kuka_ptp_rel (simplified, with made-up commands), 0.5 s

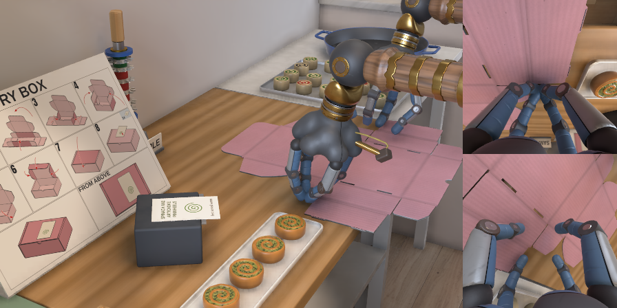R joints 24 3 -12 84 26 -83 -13, 588 -233 38, 16 40 -90, 99 -6 15, 90, tips 0 -55 179, 54 0 179, 0 54 179, -54 0 178. L joints -40 0 28 88 -3 -73 -31, 592 141 20, 25 0 -97, -69 70 -17, 1, tips 0 9 178, 11 -2 179, -1 -12 179, -12 -1 180. Torso joints 624. Base. Camera 158 1192 647, 45 -78 -43, -87 -50 -1

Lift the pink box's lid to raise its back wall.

R: PTP_REL {A1 -0.07, A2 3.07, A3 0.69, A4 -1.63, A5 3.23, A6 -2.83, A7 3.78}
R: GRIP(90.1)
R: SET_ring({ring_x 1.1, ring_y 0.9, ring_z 0.0})
L: PTP_REL {A1 -3.11, A2 -4.93, A3 -4.20, A4 6.38, A5 -1.63, A6 1.62, A7 8.47}
L: GRIP(0.0)
L: SET_thumb({thumb_x 0.0, thumb_y -20.5, thumb_z -14.2})
L: SET_index({index_x -29.4, index_y 1.6, index_z -22.2})
L: SET_middle({middle_x 0.8, middle_y 29.3, middle_z -21.6})
L: SET_ring({ring_x 28.9, ring_y 0.1, ring_z -23.0})
